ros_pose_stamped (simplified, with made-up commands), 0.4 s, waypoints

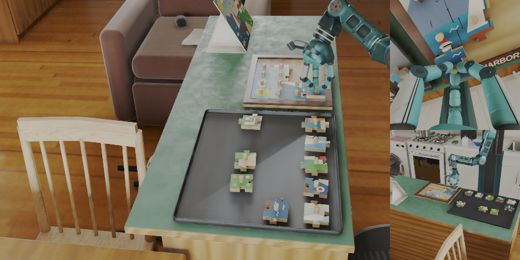R 303 -284 57, 0 0 -100, -91 -41 0, 7, tips 0 -13 151, 10 6 152, -10 6 152. Base. Camera 618 1096 879, 5 -82 -57, -100 0 -7
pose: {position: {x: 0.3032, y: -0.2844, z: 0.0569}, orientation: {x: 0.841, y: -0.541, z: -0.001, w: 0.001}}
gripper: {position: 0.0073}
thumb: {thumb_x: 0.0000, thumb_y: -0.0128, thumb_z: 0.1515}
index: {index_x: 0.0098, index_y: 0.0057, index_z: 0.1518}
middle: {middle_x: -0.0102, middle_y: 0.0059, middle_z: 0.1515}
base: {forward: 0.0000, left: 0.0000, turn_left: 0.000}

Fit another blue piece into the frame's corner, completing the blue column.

pose: {position: {x: 0.3025, y: -0.2849, z: 0.0475}, orientation: {x: 0.842, y: -0.539, z: -0.001, w: 0.001}}
gripper: {position: 0.0000}
thumb: {thumb_x: 0.0000, thumb_y: -0.0060, thumb_z: 0.1483}
index: {index_x: 0.0016, index_y: 0.0006, index_z: 0.1474}
middle: {middle_x: -0.0005, middle_y: 0.0007, middle_z: 0.1464}
